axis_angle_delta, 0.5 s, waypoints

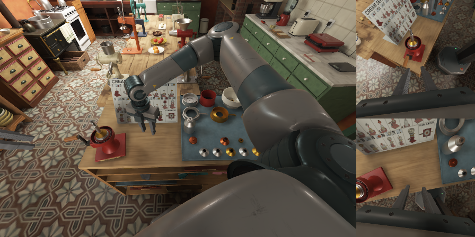R 517 -114 1046, 0 0 -100, -77 -64 0, 42. L 649 316 1132, 4 -50 -86, -100 -8 0, 36. Base. Head -32 50. Camera 122 -39 1599, 54 -34 -77, -53 -85 0

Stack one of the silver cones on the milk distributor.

right position: -12.1 -17.0 -8.2; rotation: -0.36 0.93 0.02 0.4
left position: 0.0 0.0 0.0
base: 0.0 0.0 0.0
head: 0.1 0.0
